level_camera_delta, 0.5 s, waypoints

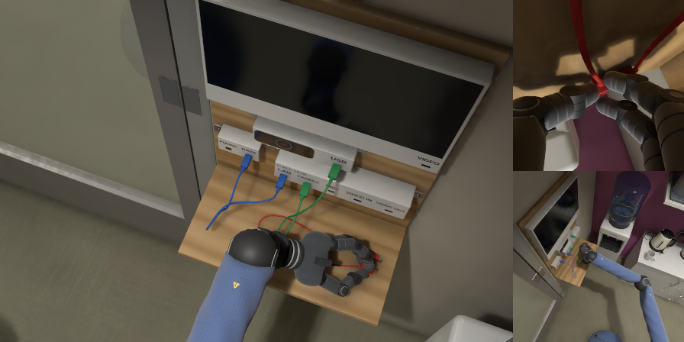R 236 1375 423, 84 55 1, 23 -38 90, 0, tips 0 -10 173, 15 15 177, -15 8 175. Base. Camera 1398, 1 90 43, 100 -1 0

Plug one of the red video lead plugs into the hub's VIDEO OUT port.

R501482500499499501500t500514494i500484494m500491497 B500500500
